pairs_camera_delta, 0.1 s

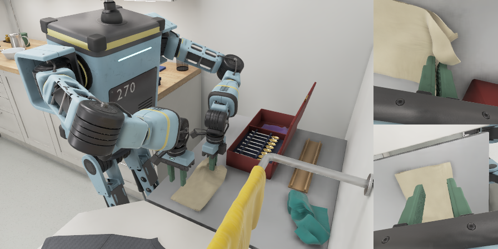R -31 189 965, 3 87 50, -86 -23 46, 34. L 104 167 1128, -2 89 46, 52 -39 76, 4. Base. Camera 750, -2 -86 -50

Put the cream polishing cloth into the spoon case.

R: position x=+0 y=+0 z=+0 rotation rx=+0.0 ry=+0.0 rz=+0.0 | L: position x=-1 y=-11 z=-7 rotation rx=+1.6 ry=+0.6 rz=-1.2 grip=+2 | base forward=+0 left=+0 turn_left=+0.0
